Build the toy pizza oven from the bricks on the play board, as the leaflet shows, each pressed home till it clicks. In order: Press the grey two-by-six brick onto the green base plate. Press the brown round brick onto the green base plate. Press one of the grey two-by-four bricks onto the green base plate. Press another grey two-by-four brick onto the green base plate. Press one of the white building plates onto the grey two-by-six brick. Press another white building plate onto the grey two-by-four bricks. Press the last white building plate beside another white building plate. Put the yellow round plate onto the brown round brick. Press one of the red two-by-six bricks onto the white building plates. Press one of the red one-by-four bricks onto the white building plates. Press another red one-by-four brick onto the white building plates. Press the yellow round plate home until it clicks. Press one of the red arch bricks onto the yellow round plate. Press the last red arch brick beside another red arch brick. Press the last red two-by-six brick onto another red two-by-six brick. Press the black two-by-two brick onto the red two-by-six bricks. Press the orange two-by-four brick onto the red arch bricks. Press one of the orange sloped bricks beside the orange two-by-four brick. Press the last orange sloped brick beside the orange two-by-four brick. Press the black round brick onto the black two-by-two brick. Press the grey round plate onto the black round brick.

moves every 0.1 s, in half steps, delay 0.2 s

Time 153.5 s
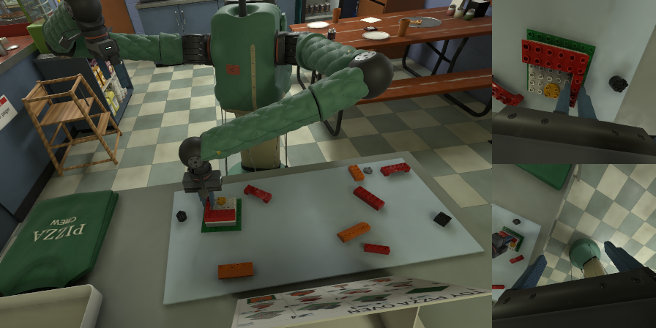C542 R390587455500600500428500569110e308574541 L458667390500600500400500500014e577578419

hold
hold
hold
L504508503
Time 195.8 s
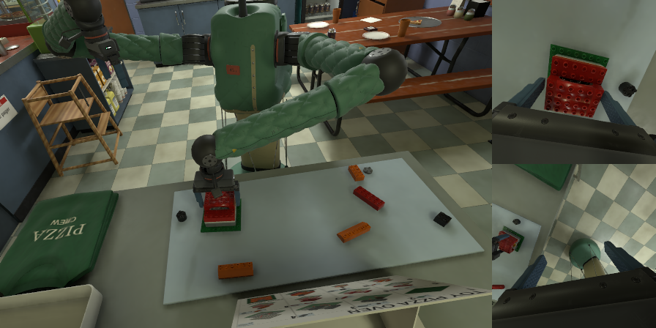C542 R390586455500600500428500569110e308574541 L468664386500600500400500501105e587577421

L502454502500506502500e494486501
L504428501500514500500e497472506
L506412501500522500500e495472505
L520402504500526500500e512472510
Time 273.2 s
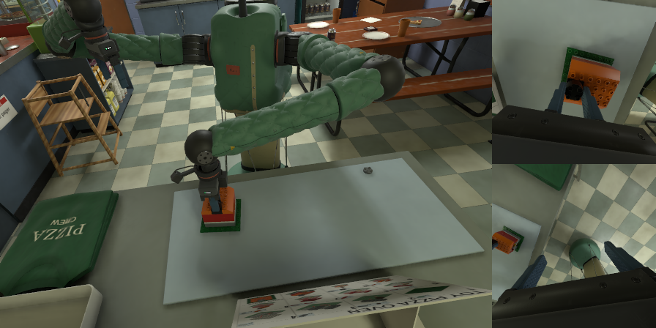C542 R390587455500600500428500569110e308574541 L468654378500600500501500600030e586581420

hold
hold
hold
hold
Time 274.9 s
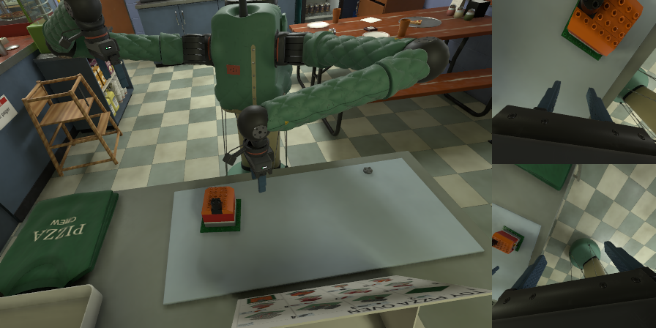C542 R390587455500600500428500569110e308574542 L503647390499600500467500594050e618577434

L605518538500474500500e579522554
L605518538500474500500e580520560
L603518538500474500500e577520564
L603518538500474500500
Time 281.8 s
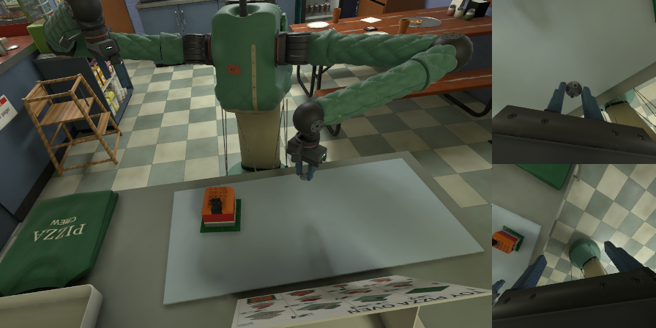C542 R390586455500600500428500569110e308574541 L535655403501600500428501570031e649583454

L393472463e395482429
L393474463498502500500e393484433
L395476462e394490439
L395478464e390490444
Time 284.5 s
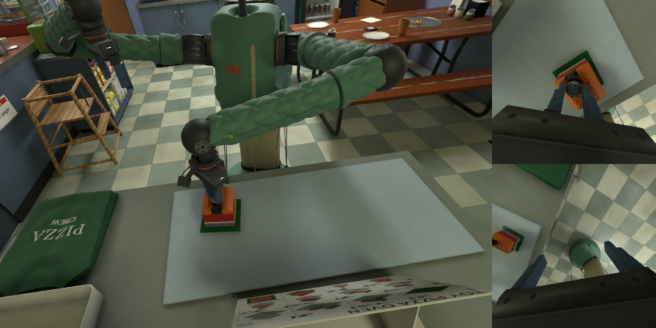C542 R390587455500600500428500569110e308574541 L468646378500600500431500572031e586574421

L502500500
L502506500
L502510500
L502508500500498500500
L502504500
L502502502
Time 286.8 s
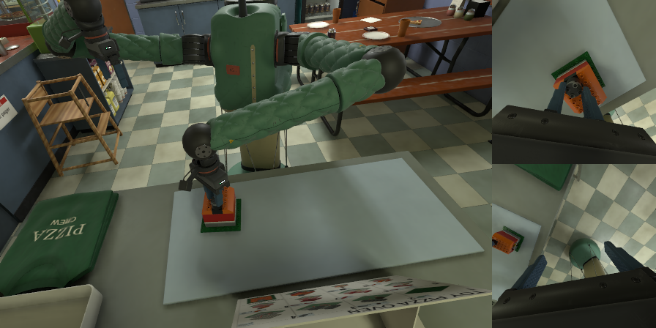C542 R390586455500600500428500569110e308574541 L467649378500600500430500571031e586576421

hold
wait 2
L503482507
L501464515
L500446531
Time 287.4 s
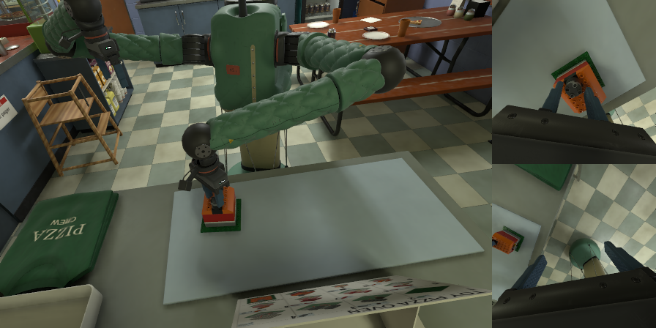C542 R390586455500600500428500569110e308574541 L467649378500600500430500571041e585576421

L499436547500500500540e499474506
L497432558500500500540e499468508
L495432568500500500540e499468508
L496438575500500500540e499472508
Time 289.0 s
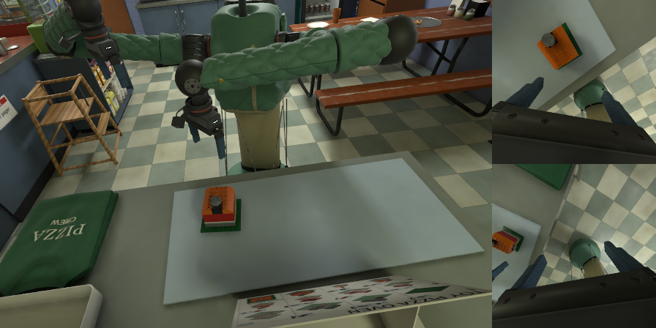C542 R390587455500600500428500569110e308574541 L465622405500600501430500571110e590560427

hold
hold
hold
hold
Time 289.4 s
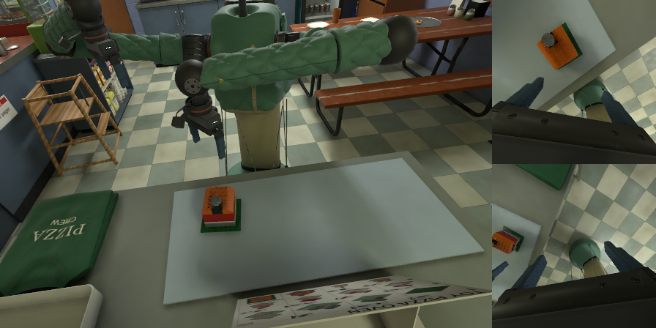C542 R390587455500600500428500569110e308574541 L465622405500600501430500571110e590560427

done
